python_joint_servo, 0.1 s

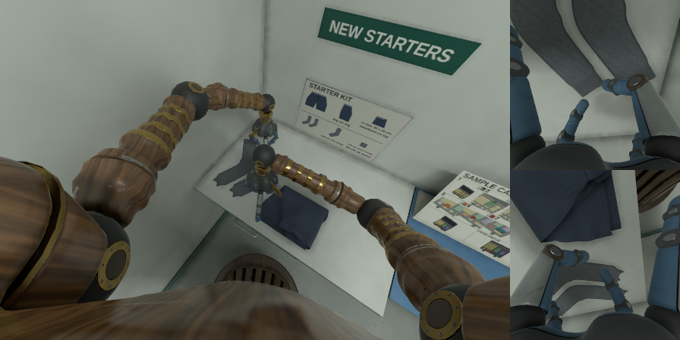R joints 28 41 -91 109 42 -103 -16, 488 49 925, -1 0 -100, -4 100 0, 34, tips 0 -28 177, 143 0 160, 0 25 176, -143 0 161. L joints 10 80 -124 50 105 -58 -38, 821 86 882, 0 0 -100, -23 97 0, 44, tips 0 31 179, 146 0 158, 0 -32 179, -146 0 158. Torso joints 506. Base. Head 10 58. Camera 107 12 1736, 52 9 -85, 18 -98 0
right.servo_j([0.485, 0.713, -1.597, 1.903, 0.738, -1.806, -0.283])
right.gripper.move(0.034)
right.move_thumb(0.000, -0.028, 0.177)
right.move_index(0.143, 0.000, 0.160)
right.move_middle(0.000, 0.025, 0.176)
right.move_ring(-0.143, 0.000, 0.161)
left.servo_j([0.166, 1.388, -2.158, 0.867, 1.828, -1.004, -0.659])
left.gripper.move(0.044)
left.move_thumb(0.000, 0.031, 0.179)
left.move_index(0.146, 0.000, 0.158)
left.move_middle(0.000, -0.032, 0.179)
left.move_ring(-0.146, 0.000, 0.158)
torso.move(0.506)
base.move(0.000, 0.000, 0.000)
head.move(0.176, 1.014)

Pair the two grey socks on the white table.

right.servo_j([0.427, 0.695, -1.548, 1.857, 0.712, -1.803, -0.201])
right.gripper.move(0.040)
right.move_thumb(0.000, -0.031, 0.179)
right.move_index(0.146, 0.000, 0.157)
right.move_middle(0.000, 0.031, 0.179)
right.move_ring(-0.147, 0.000, 0.157)
left.servo_j([0.175, 1.380, -2.153, 0.862, 1.821, -1.005, -0.713])
left.move_thumb(0.000, 0.032, 0.179)
left.move_index(0.147, 0.000, 0.158)
left.move_ring(-0.147, 0.000, 0.158)
head.move(0.173, 1.014)
